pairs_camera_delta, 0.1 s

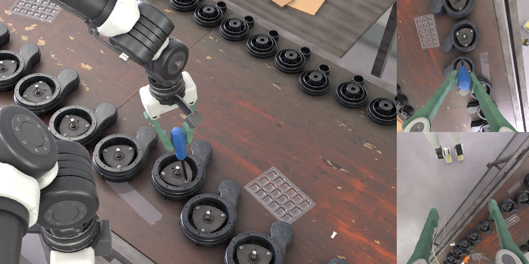R -155 217 904, -3 64 77, -12 -76 63, 124. L -43 13 1352, 9 60 79, -91 37 -18, 23. Camera 1241, 3 -64 -77

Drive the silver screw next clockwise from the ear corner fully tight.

R: position x=+1 y=-1 z=+1 | L: position x=+2 y=+2 z=+4 rotation rx=+2.0 ry=+15.5 rz=+20.5 grip=-23
